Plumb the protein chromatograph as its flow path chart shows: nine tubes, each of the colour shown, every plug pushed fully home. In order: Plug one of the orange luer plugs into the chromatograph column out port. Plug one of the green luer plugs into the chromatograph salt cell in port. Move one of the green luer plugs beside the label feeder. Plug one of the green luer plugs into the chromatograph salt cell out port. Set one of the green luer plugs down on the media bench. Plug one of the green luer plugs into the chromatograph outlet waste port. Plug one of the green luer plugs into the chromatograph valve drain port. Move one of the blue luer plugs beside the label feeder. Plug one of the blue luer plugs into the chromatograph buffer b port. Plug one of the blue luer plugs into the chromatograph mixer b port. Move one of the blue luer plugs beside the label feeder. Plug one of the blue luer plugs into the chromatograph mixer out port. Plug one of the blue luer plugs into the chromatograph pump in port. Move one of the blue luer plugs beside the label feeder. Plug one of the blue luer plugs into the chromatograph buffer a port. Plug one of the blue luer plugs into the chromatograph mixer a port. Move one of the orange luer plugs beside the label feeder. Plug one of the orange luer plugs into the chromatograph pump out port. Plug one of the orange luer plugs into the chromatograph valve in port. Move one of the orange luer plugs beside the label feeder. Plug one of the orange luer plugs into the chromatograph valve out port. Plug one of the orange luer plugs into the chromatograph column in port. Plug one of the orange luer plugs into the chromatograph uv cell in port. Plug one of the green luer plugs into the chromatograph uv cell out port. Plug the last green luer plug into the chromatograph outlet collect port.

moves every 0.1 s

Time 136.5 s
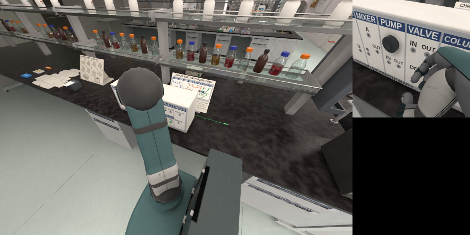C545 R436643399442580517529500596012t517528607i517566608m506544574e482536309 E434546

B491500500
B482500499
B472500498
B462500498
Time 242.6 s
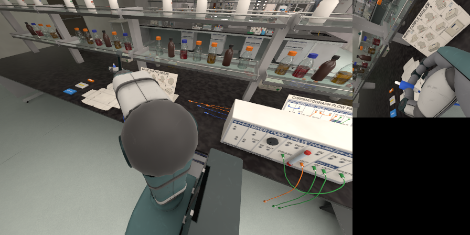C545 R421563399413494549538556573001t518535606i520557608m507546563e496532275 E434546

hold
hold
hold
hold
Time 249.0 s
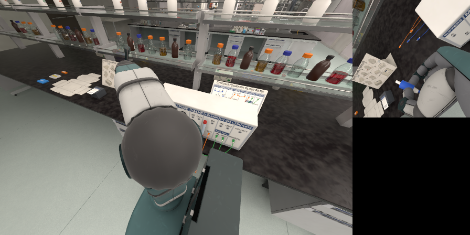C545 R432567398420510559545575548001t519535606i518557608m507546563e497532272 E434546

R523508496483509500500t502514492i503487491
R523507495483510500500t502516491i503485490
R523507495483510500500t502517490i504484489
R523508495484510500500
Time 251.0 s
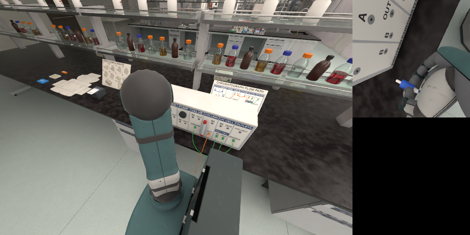C545 R460645397446534577546589493000t519536606i518557608m507546563e487534303 E434546

R509551515493503498500
R510545520491504498500
R512537523490504498500
R512526522491503498500
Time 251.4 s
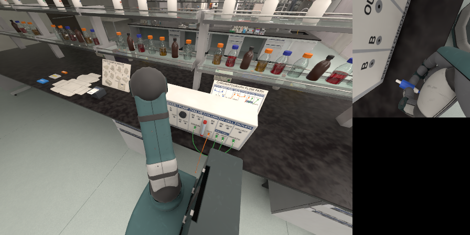C545 R464665404451545575548586480000t519536606i518557608m507546563e483542324 E434546

R510517517493503498500
R506508509t502515492i504484490
R503502503t501511494i503488492m500500499
Rt501507497i502492495
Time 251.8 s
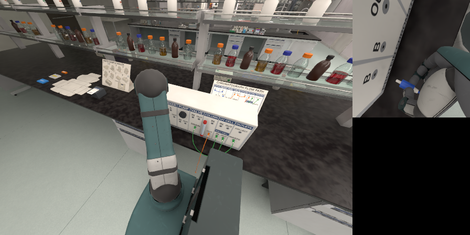C545 R467670409454550573548583473000t519536606i518557608m507546562e483546330 E434546

hold
R500500500
Rt500507497m500500501
hold
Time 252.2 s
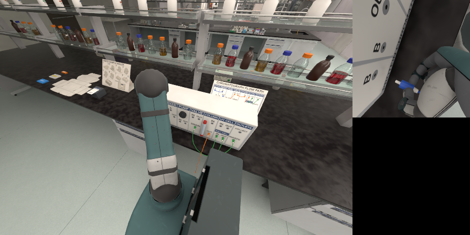C545 R467670409454550573548583473001t519535606i519557608m507546562e483546330 E434546

hold
hold
hold
hold
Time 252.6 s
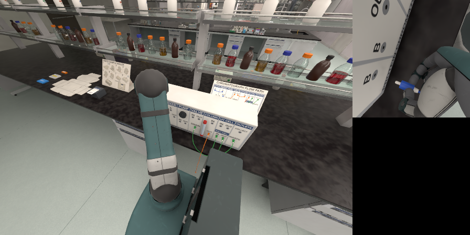C545 R467670409454550573548583473001t518535606i519557608m507546563e483546330 E434546

hold
hold
hold
hold
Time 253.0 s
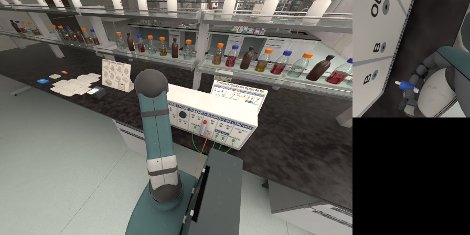C545 R467670409454550573548583473001t518535606i519557608m507546563e483546330 E434546

hold
hold
hold
hold
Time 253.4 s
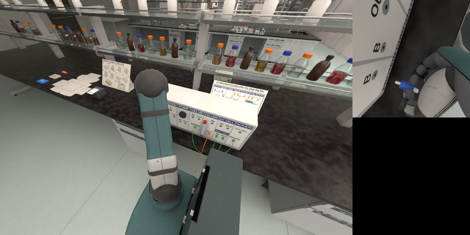C545 R467670409454550573548583473001t518535606i519557608m507546563e483546330 E434546

hold
hold
hold
hold
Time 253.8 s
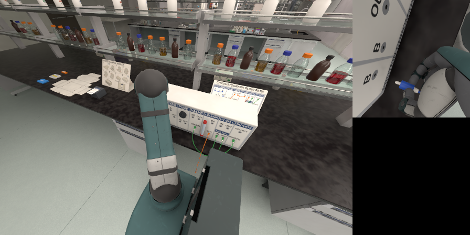C545 R467670409454550573548583473001t518535606i519557608m507546563e483546330 E434546

hold
hold
hold
hold
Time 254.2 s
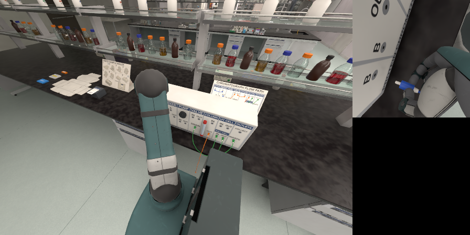C545 R467670409454550573548583473001t518535606i519557608m507546563e483546330 E434546

hold
hold
hold
R500500501t502508496
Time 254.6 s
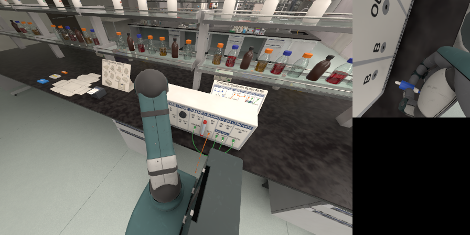C545 R467670409454550573548583473001t518535606i519557608m507546563e483546330 E434546

R502501507499499499500
R504501513
R505501515499499499500
R506501514499499499500
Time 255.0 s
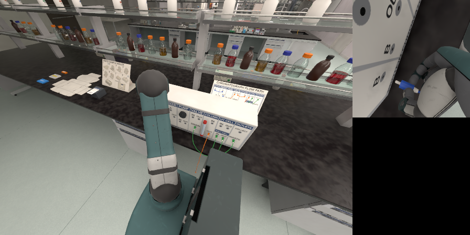C545 R468670414454552572550582473001t518535606i519557608m507546563e483547332 E434546

R505500511
R504500508500500499500
R503500504
hold
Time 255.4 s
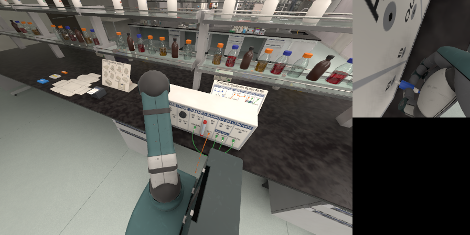C545 R469671417454553571551582473001t518535606i519557608m507546563e484548334 E434546

hold
hold
R501499502500499499500
R501499503500498499500
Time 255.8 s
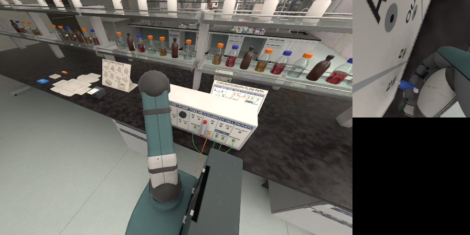C545 R470670417454553571552581473001t518535606i519557608m507546563e484548335 E434546

R501500503
R501500502
R501500502
Rt502510495i501490494
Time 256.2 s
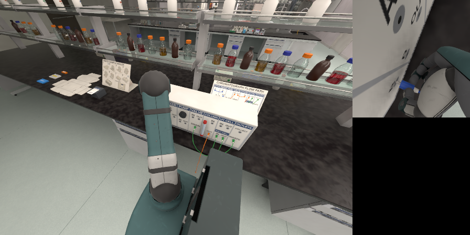C545 R470670418453553570552581474001t518535606i519557608m507546563e484549335 E434546

Rt502511494i502488493
Rt502513493i502487492
Rt503516491i503485490
R500500502501500500500t503518490i504484489
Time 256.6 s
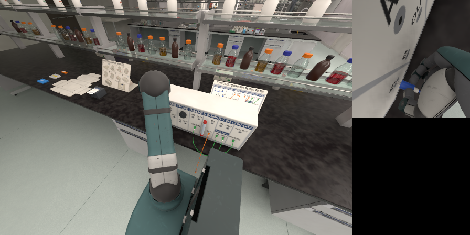C545 R470670418453553570552581474001t518535606i520557608m507546563e484549335 E434546

R501499504502500500500
R501499505503501501500
R501500505504502501500
R502500506504501501500
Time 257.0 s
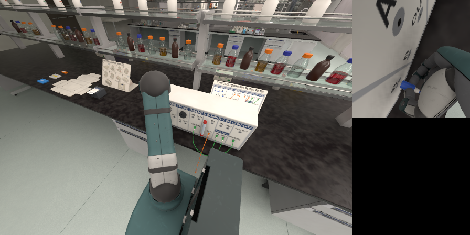C545 R471670419454550573551582476001t517536606i518557608m507546563e485549336 E434546

R502499507
R502499508
R502499509
hold
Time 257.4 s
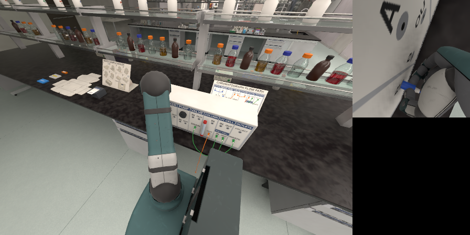C545 R471670421454549574551583478001t517536606i518557608m507546563e485550336 E434546

Rt503517490
hold
hold
R500499503
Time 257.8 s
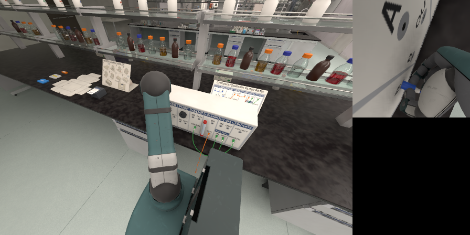C545 R472670421454549574551583477001t517536606i518557608m507546563e485550336 E434546

R500499502t503513493i503487492
R500499501t501505498i501495498
Rt500499500i500501500
Rt500496502i500503500
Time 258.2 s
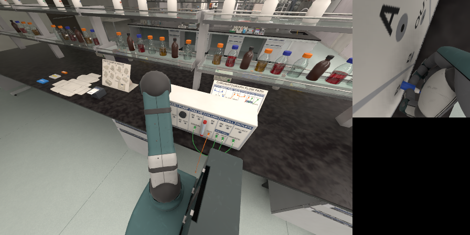C545 R471670420454548574551583478002t516535606i518558608m507546563e485549336 E434546

Rt500495501i500505499
Rt500493500i499508499m500499505
Rt501496500m500498507
Rt501498499i499503500m500498507
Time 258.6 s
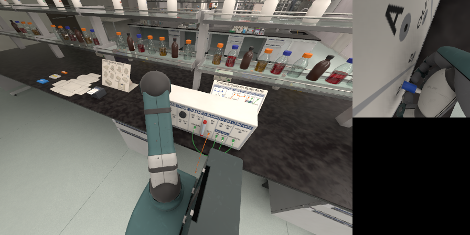C545 R471670421454548574551583478011t517528607i517566607m507544568e485549336 E434546

Rt501500500m500500506
Rm500500505
hold
R501499497
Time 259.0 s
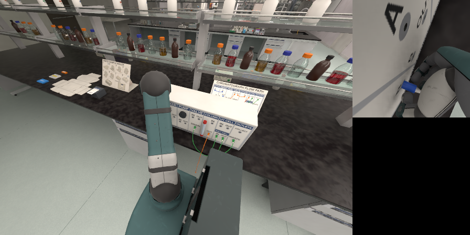C545 R471670421454548574551583478011t517528606i517566607m507544573e485549336 E434546

R502497492
R503493483
R503487475500499500500
R495477472502495498500
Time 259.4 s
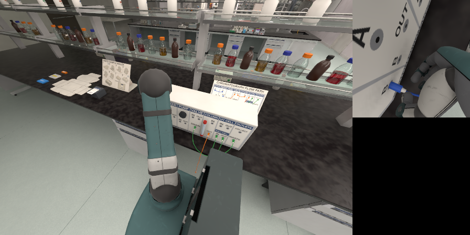C545 R472667414454549574551583478011t518528607i517566607m507543574e486545330 E434546

R485468472503490497500
R478463474504486496500
R475462477505484495500
R475467482506483494500
